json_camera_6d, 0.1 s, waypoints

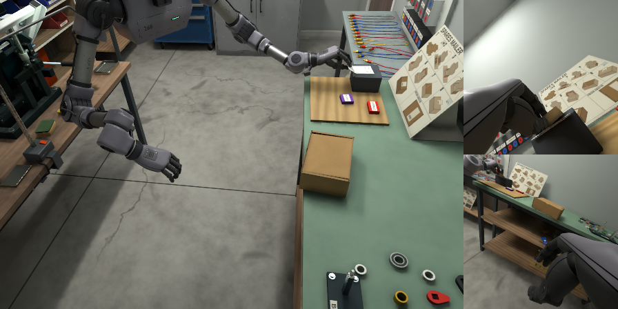R -219 50 1136, 17 55 82, 98 1 -20, 46, tips 15 17 124, 23 77 126, 5 78 125, -14 78 121, -34 78 110. L 506 -387 1447, 88 43 20, -44 61 66, 0, tips 15 -40 124, 21 -53 125, 5 -51 126, -11 -41 62, -27 -38 56. Base. Camera 1660, -5 -74 -67
{"right": {"position": [-0.219, 0.050, 1.136], "rotation": [0.120, -0.835, 0.536, 0.979, 0.009, -0.205], "gripper": 0.046, "thumb": [0.015, 0.017, 0.124], "index": [0.023, 0.077, 0.126], "middle": [0.005, 0.078, 0.125], "ring": [-0.014, 0.078, 0.121], "little": [-0.034, 0.078, 0.110]}, "left": {"position": [0.506, -0.387, 1.447], "rotation": [-0.159, 0.671, -0.724, -0.444, 0.607, 0.659], "gripper": 0.000, "thumb": [0.015, -0.040, 0.124], "index": [0.021, -0.053, 0.125], "middle": [0.005, -0.051, 0.126], "ring": [-0.011, -0.041, 0.062], "little": [-0.027, -0.038, 0.056]}, "base": [0.000, 0.000, 0.000]}

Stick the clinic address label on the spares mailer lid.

{"right": {"position": [-0.219, 0.050, 1.136], "rotation": [0.120, -0.835, 0.536, 0.979, 0.009, -0.205], "gripper": 0.045, "thumb": [0.015, 0.016, 0.124], "index": [0.024, 0.077, 0.126], "middle": [0.005, 0.077, 0.125], "ring": [-0.014, 0.079, 0.122], "little": [-0.034, 0.078, 0.110]}, "left": {"position": [0.505, -0.410, 1.427], "rotation": [-0.159, 0.671, -0.724, -0.444, 0.607, 0.659], "gripper": 0.000, "thumb": [0.015, -0.045, 0.123], "index": [0.021, -0.050, 0.124], "middle": [0.005, -0.048, 0.124], "ring": [-0.011, -0.041, 0.061], "little": [-0.027, -0.039, 0.055]}, "base": [0.000, 0.000, 0.000]}
